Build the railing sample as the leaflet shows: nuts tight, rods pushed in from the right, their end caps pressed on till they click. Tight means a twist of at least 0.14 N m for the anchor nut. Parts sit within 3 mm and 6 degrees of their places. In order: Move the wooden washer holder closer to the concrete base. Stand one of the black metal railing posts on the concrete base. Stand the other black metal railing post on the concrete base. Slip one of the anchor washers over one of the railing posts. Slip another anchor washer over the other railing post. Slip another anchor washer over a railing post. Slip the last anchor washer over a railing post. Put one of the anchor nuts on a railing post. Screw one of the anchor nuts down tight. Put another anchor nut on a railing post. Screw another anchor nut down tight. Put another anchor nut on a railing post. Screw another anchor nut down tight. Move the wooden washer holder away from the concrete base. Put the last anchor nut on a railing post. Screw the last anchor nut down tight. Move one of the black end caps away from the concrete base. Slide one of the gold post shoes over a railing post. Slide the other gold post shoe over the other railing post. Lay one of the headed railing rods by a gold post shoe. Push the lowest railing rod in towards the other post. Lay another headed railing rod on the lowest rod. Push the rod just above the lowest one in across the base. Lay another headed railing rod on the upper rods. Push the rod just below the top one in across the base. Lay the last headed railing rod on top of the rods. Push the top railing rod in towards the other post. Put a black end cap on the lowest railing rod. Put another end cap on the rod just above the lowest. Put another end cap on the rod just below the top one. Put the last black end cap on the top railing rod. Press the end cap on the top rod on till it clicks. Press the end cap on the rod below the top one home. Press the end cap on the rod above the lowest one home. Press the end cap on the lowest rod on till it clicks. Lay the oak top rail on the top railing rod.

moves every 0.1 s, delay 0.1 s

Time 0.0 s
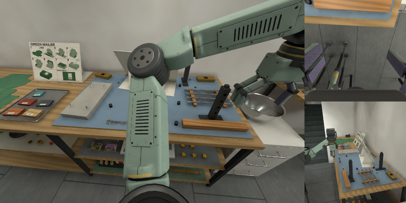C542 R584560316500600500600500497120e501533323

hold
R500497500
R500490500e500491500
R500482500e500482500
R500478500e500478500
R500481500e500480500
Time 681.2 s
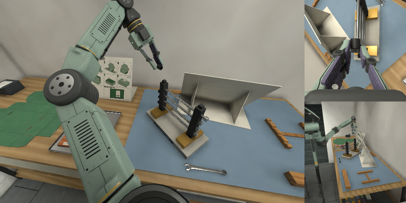C542 R507551371553581476424533445018e451545311

B480470501
B477465501
B475463500
B473460500
B472459500
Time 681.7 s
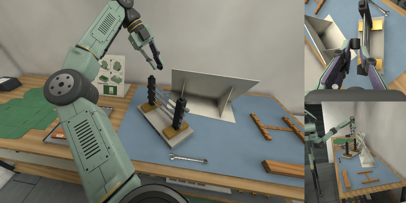C542 R507551371553581476424533445018e453545309

B472458501
B472459501
B473459500
B475462500
B476464500
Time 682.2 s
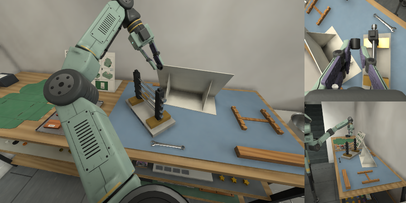C542 R507551371553581476424533445018e451545311

B478468500
B480472500
B484476501
B487481501
B491486500
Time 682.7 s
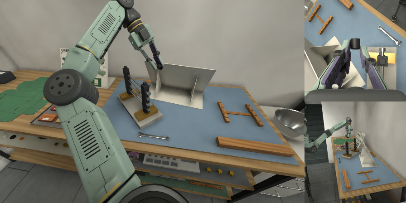C542 R507551371553582476424533445018e451545311

B495492500
hold
hold
hold
hold
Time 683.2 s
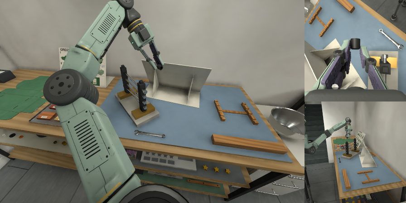C542 R507551371553581476424533445018e451545311

hold
hold
R497502497500495499500
R494505494499490499500
R491507492498485498500
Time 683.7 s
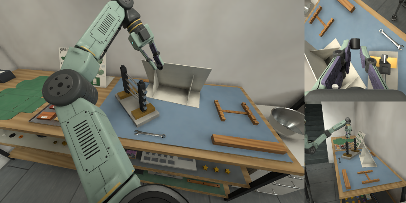C542 R507551371554581477425533443018e449545309

R491508492498483497500
R492508490498482497500
R493508489498482496500
R493509489497482495500
R493510490496482495500
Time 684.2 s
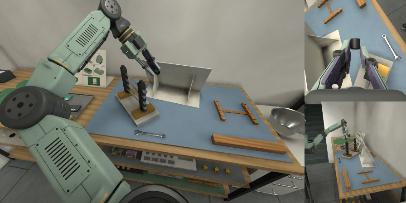C542 R503556366562578493448534421018e434549296

R493510490496483495500
R494510490497483494500
R494510490497483493500
R494511491496483493500
R494512491496483493500
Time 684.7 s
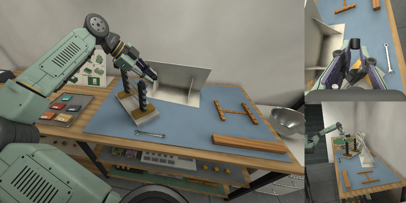C542 R500561360570571511481532407018e423554278

R494512491496484492500
R494512492495484491500
R495513493495485491500
R496513493496485491500
R495513492496485490500
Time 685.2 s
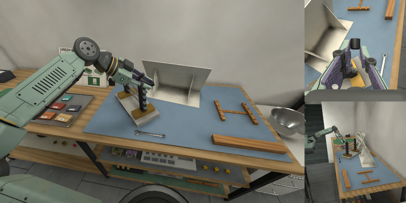C542 R497568356574561527515524404018e416560261

R495513493495486490500
R496514494495486489500
R496514494495486488500
R496513494496487489500
R496512495496489490500
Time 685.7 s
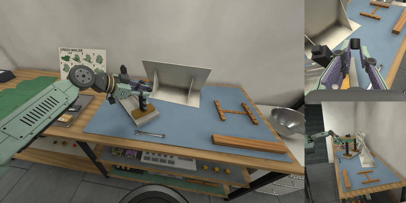C542 R494575352575549543545510411018e414566245

R497510496497492492500
R499505498498495496500
R500502499
hold
hold
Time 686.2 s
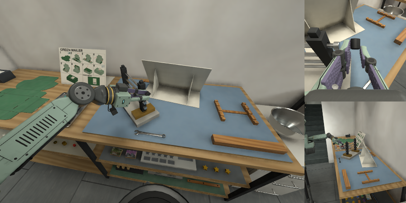C542 R493580350574543552557500418018e414569237

hold
R506503503
R511506506e499502511
R511506509500501500500e498504513
R507505510e499501513
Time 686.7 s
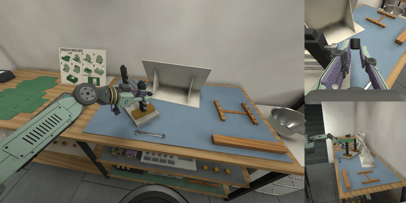C542 R496581352575543551557500418018e413570239

R501503511e499499509
R495501511
R493500510
R493500510
R494500509
